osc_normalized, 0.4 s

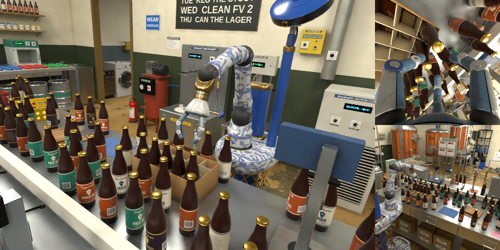R 566 14 278, 36 1 -93, 93 0 36, 55, tips 0 -36 147, 31 18 147, -31 18 146. Base. Camera 1250 480 632, -77 -54 -34, -59 80 5

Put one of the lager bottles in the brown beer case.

[-0.017, -0.533, 0.105, -0.016, -0.023, -0.229, 0.22, 0.000, 0.000, 0.000, 0.000, 0.000, 0.000, 0.000, 0.000, 0.000, 0.000, 0.000, 0.000]
